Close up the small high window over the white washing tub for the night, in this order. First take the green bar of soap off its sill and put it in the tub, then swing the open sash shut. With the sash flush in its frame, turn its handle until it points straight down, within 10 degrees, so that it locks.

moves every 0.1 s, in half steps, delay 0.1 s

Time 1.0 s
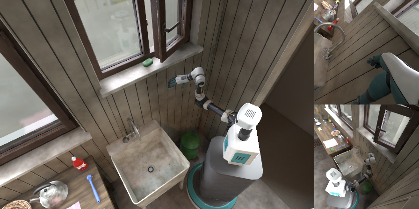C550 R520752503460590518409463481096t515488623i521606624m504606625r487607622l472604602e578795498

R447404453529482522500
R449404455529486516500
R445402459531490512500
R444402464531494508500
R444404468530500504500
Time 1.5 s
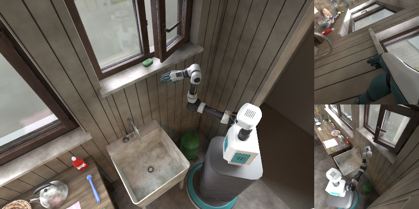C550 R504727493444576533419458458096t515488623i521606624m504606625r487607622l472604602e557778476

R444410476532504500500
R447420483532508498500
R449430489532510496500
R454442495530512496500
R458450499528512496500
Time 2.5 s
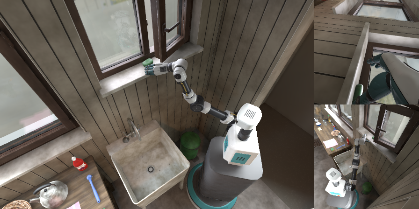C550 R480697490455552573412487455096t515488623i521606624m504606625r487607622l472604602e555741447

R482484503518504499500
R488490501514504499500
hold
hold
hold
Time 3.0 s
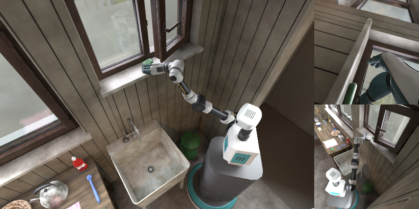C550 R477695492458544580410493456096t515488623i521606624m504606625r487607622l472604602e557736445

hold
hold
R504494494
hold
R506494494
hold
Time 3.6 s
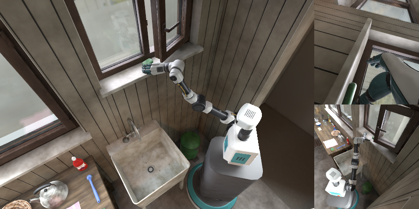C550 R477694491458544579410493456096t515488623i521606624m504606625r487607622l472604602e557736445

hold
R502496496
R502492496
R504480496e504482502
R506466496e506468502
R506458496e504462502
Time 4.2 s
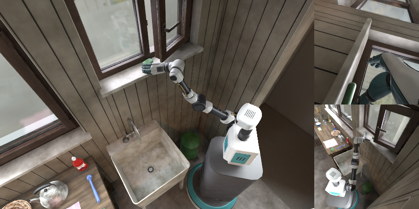C550 R477693491458544579410493456096t515488623i521606624m504606625r487607622l472604602e558735444

R502472496e502472502
hold
R498502498
hold
hold
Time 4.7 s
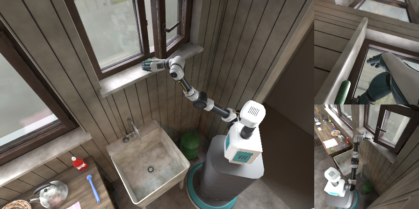C550 R477688491458544579410493456096t515488623i521606624m504606625r487607622l472604602e558729444

hold
R503508510504500502500
R500522524508502501500
R496536538512502503500
R495536544514504505500
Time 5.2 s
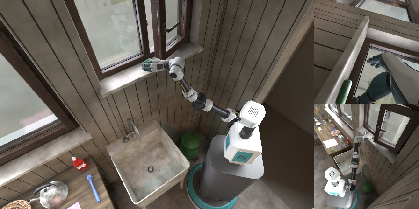C550 R477690494458541581410493457096t515488623i521606624m504606625r487607622l472604602e556734446

R495534544516504505500
R495528540518504505500
R494524538516504505500
R490518537512504505500
R488512537510502503500
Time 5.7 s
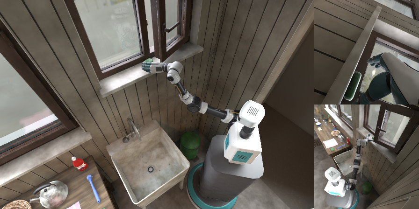C550 R475699506459528587409495459096t515488623i521606624m504606625r487607622l472604602e551749452

R486508535508502501500
R488504533
R490502529
R492500525
R491500521
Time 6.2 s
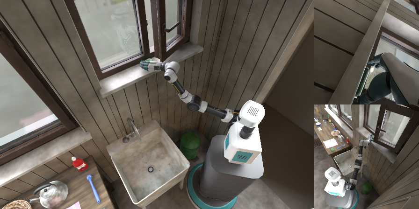C550 R471702517460522589408496460096t515488623i521606624m504606625r487607622l472604602e552750456

R493498516
R495500514
R498498506
hold
hold
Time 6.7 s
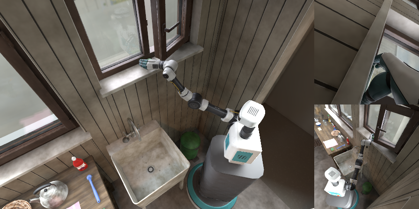C550 R469703522460522589408496460096t515488623i521606624m504606625r487607622l472604602e554746458

hold
hold
R502496496
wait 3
Rt500505501i500495501m500495500r500495500l500497502
hold
Ri500493501m500495500r500495500l500497502
Rt500506500i500494500m500495500r500495500l500496502
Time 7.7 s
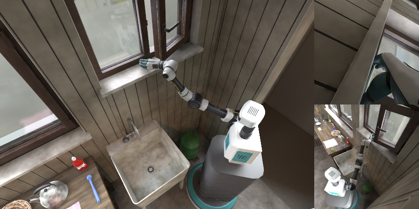C550 R468703522460522589409496460095t515492624i521601625m504603625r488603622l472602603e554746458

Rt500506500i500495500m500495500r500495500
Rt500506500i500496500m500495500r500495500l500497502
Rt500501500i500501500m500495500r500495500
Rm500495500r500495500l500498501
Rm500495500r500495500l501495502
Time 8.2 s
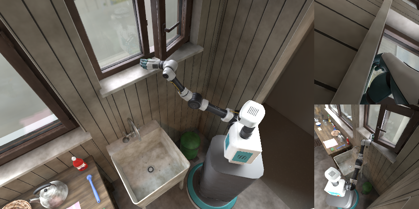C550 R468703522460522589409496460084t515497624i521596625m504596625r488596622l472597606e554746458

Ri500499500m500495500r500495500l500495502
Rm500495500r500495500
Rt500508501i500497501m500499500r500498500l500498501
Rt500517501i500493501m500499500
Rt501525501i500489502m500497500
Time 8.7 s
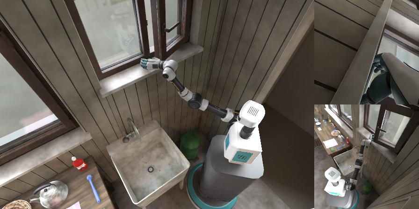C550 R468703522460522589409496460082t515497624i521596625m504590625r488588622l472591608e554746458

Rt501524500i499487501m500495499
Ri499485501m500493500r500499500l500499500
Ri499484501
Rm501494500
hold
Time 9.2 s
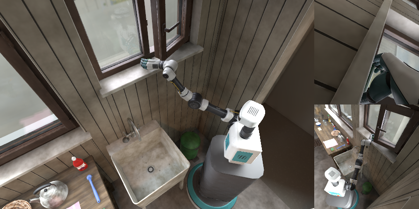C550 R469703522460522589409496460075t515502625i521596625m503589625r488588622l472590609e554746458

R503492490
R509484481
R516480467
R523484450
R528490434502498502500
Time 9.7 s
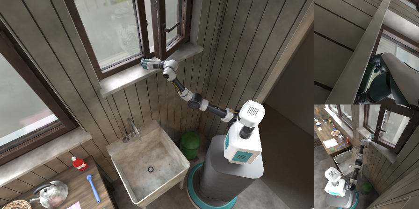C550 R470701519460522589409496460075t515503625i522596625m503588625r488588622l472590609e553746457

R531488420
R532482408504498504500
R531472398508498505500
R533482396508496503500
R534508402502496498500
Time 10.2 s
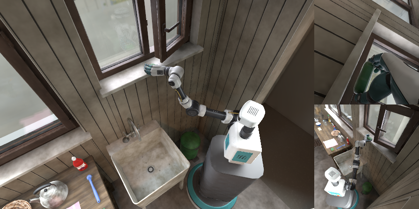C550 R477697498457518589410495458074t515503625i522596625m503588625r488588622l472590609e548756446

R531540422495496492500
R521566449491498487500
R511580477491498485500
R500582498491498485500t502520500i497485501
R495574508491498487500
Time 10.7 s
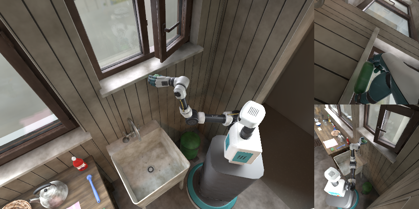C550 R483709481456524587411500455074t515503625i522596625m503588625r488588622l472590609e546767436

R495564512493498488500
R495556514495498492500
R493550516497498492500
R493544516497498492500
R493538512498498494500
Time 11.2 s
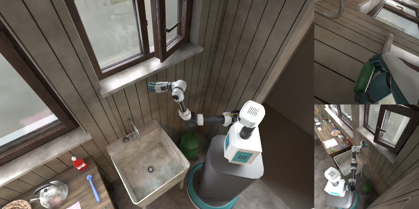C550 R481728485457532584412506453074t516503625i521596625m504587625r488588622l472590609e546778439

R497526508498498496500
R498510502
R502498498
hold
hold
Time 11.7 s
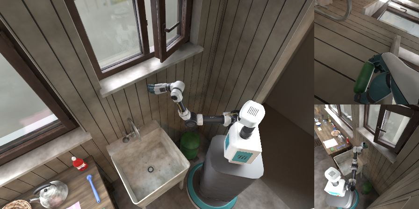C550 R479734487457535583413508451074t516503625i521596625m504587625r488588622l472590609e547782441

R502500496t499520499m502498499
R502512498e498516502
R500530498e496534502
R500548498e494550502
R500552496e494556500
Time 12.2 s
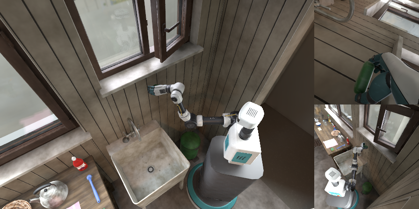C550 R479739488457535583413508451074t515503625i521596625m505587625r488588622l472590609e546786441

R502548496e494552500
R502536496e492540503
R504532496500500500500e492538503
R504534496e492540503
R504530496e492538503
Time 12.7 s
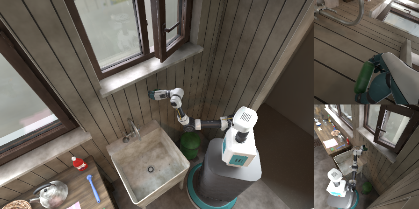C550 R479752488457535583413508451074t515503625i521596625m505587625r488588622l472590609e545799441

R504524496e490534503
R506514496e490524505
R506500496
hold
Rt502519500m500498501
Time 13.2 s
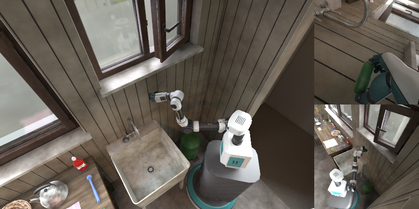C550 R479757487457535583413508451074t515503625i521596625m505587625r488588622l472590609e543806441

hold
hold
R495530486495498492500
R490562475491496483500
R486588463488494475500
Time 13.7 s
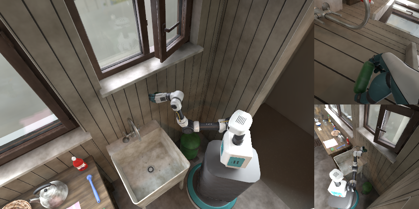C550 R479761486457539582414510450074t516503625i520596625m504587626r488588622l472590609e543807441

R483596459486494471500
R483608455484492469500
R485612455484492467500
R487616453486492467500t500520499i500484501
R489614453486490469500
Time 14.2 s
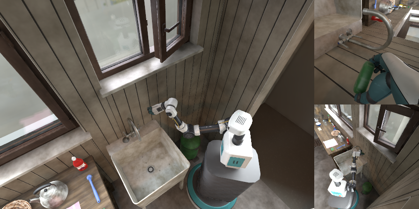C550 R475790475466559573422526443074t516503625i520596625m504587626r488588622l472590609e544816435

R491616452486490469500
R491616450486490469500
R493614450486490469500
R495614450486490471500
R497614450486490473500
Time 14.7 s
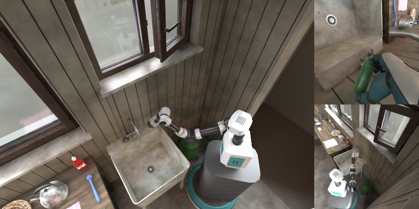C550 R472822463479576562437539432073t515503625i521596625m504587626r488588622l472590609e547826430

R499614450486490473500
R501614450486490475500
R501616450486488477500
R503616450487488479500
R507614447487490479500
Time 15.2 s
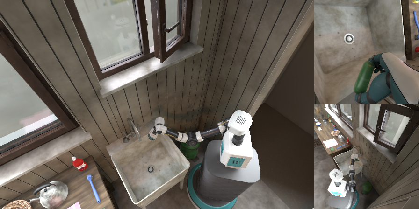C550 R472853450493586551454543422073t515503625i521596625m504587626r488588622l472590609e551833427

R509612447487490481500
R511614447487490483500
R515614449485490485500
R517614447485492489500
R517612447485492491500
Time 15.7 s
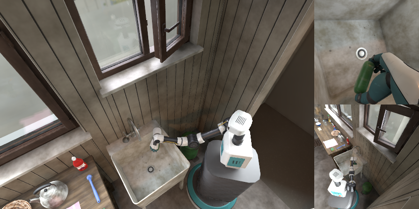C550 R475885436504592540468539413073t515503625i521596625m504587626r488588622l472590609e554838424

R519610447486492493500t502519500m500498499
R523608448486494497500
R525602448488496499500
R525590452488498501500
R523576458490498503500
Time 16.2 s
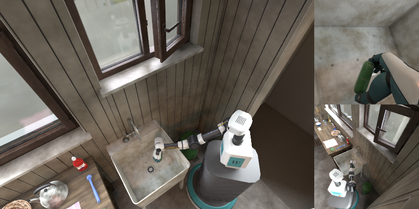C550 R481914422507595529475530408073t515503625i521596625m504586625r488588622l472590609e556840423

R522566465490498505500
R520558469492500505500
R518548475494500504500
R519540477494500504500e498498500
R515532481496500504500e498498500
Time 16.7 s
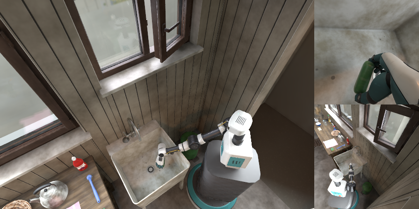C550 R485931414504597522475522406073t515503625i521596625m504586625r488588622l472590609e556840423

R515528483496502504500e496496500
R511520485e502504498
R511514489498502502500e512518495
R510508493498500502500e512518497
R506498498
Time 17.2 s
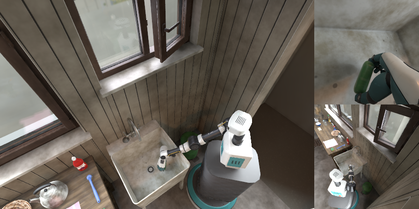C550 R488938410502598519473519406073t515503625i521596625m504586625r488588622l472590609e556842422

hold
hold
Rt502514500i498488501m501499500
Rt501505500i499496501m500499500
Rt500499500i500501500m500501500r500501500l500501500
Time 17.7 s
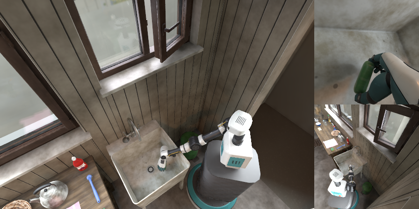C550 R488938410501598519473519405074t515503625i521596625m504587625r488588622l472590609e558844422

Rt499497500i501503500m500503500r500504500
Rt499496500i500504500m500506500r500506500l500504499
Rt500490500i500509499m500516500r500511500l500510495
Ri500505500m500514500r500510500l500509496
Ri500500501m500509500r500509500l500507496
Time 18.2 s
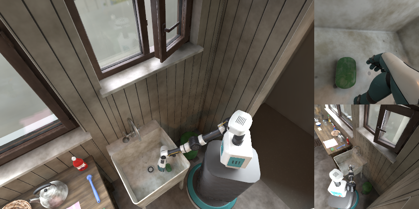C550 R488938410501598519473519405092t515494624i521605624m504597625r488597622l472596607e558844422

Rt500499500l499505498
hold
R500494500
R492482503
R485464509498500500500
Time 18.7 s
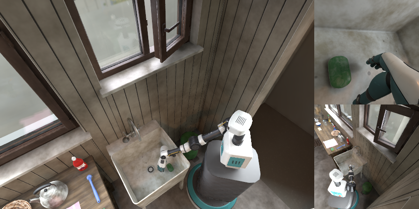C550 R488937410501598519473519405096t515491624i521602625m504603625r488603622l472602604e558843422

R481444519498502498500
R482430529500508496500
R480418535504514494500
R481408539504516494500
R479396543504518496500
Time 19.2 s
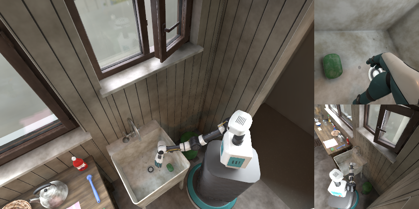C550 R483921417505598519467520408096t515491624i521602625m504603625r488603622l472602604e560846423

R483388547504520498500
R485382549504522502500
R489380549504524506500
R495378550505524508500
R499380550505522510500
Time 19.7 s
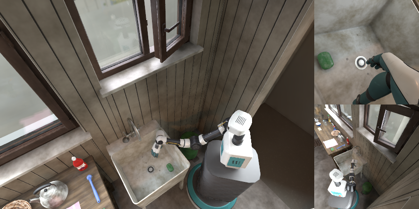C550 R478892430507598521450521416096t515491624i521602625m504603625r488603622l472602604e560847425

R501378552505524512500
R505380550505524514500
R509378550505524516500
R511380547503524518500
R515376549503524520500
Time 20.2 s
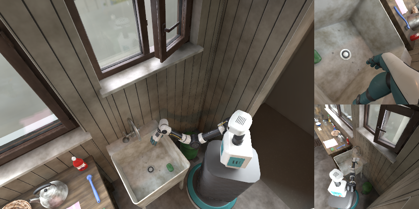C550 R479861444499597523431516430096t515491624i521602625m504603625r488603622l472602604e559846428

R519378551505524522500
R521378549506524524500
R523380547504524524500
R525380546504524524500
R527382546504524526500
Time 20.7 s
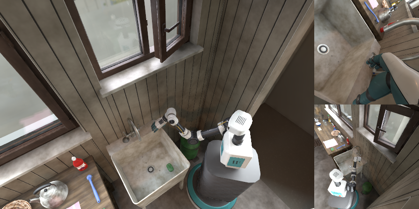C550 R484829458484595528415501447096t515491624i521602625m504603625r488603622l472602604e555842434

R531380548504526528500
R533382546504526528500
R535382544502524528500
R537384544502524528500
R539382546502524530500
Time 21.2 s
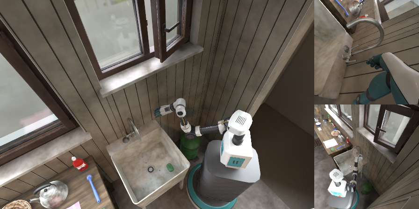C550 R491799471468588535408480468096t515491624i521602625m504603625r488603622l472602604e551832442

R541384543500524530500
R543382543500524532500
R545384543500524532500
R547384541498522532500
R549386541498522532500
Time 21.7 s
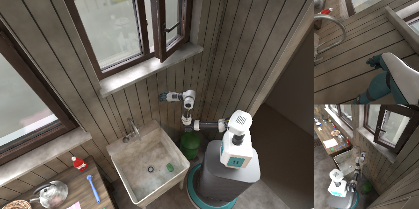C550 R501769484453577543412454488096t515491624i521602625m504603625r488603622l472602604e547819452

R549386541498522532500
R551386541496522534500
R551390541496520534500
R553390539496518532500
R552394537494516532500
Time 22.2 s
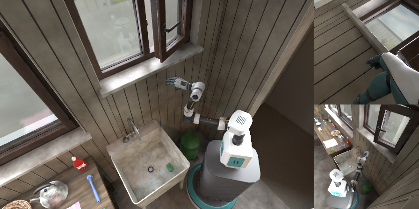C550 R513739496441563551429430505096t515491624i521602625m504603625r488603622l472602604e547802462

R550402535494516530500
R546410533496514530500
R544414529496512528500
R542422525496510526500
R542426523496508524500
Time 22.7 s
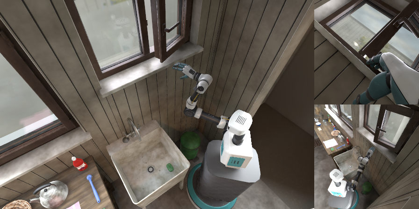C550 R525715505433549555451414517096t515491624i521602625m504603625r488603622l472602604e550787469

R537434522495508522500
R535440520497506520500
R529448514497506516500
R525454512497504514500
R516472505499502510500
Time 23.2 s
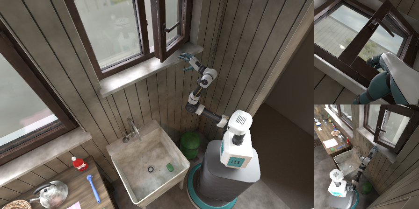C550 R534699512428539557468408523096t515491624i521602625m504603625r488603622l472602604e553777472

hold
R502496496
hold
Ri500501500
Rt517508502i500508497m500503500r500501500
